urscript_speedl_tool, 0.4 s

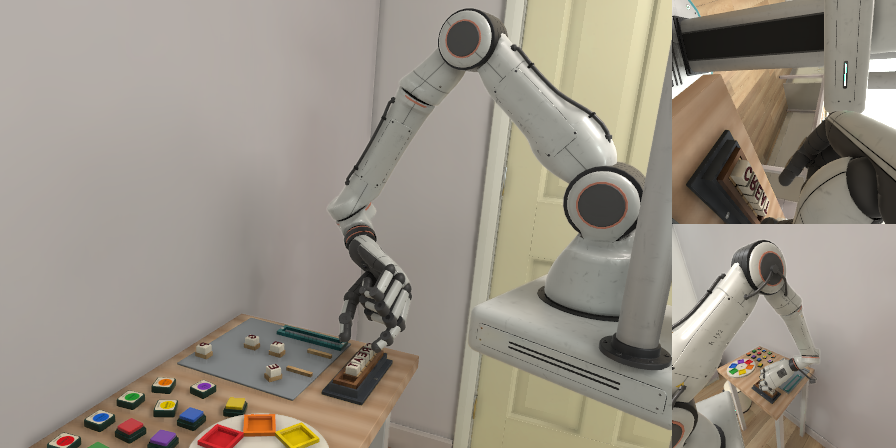R 73 449 961, -38 67 -64, 86 0 -51, 26, tips 22 34 177, 21 100 178, 9 62 102, -14 57 90, -31 56 83. Base. Camera 1326, 1 24 97, 100 -6 0

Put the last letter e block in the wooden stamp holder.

speedl(in_tool([-0.023, -0.027, 0.019, 0.51, 0.02, 0.46]), a=5)
rq_move(207)
set_thumb([0.000, 0.000, 0.000])
set_index([0.000, 0.000, 0.000])
set_middle([0.001, -0.006, 0.009])
set_ring([0.000, -0.001, 0.000])
set_little([0.000, 0.000, 0.000])
set_base([0.000, 0.000, 0.000])
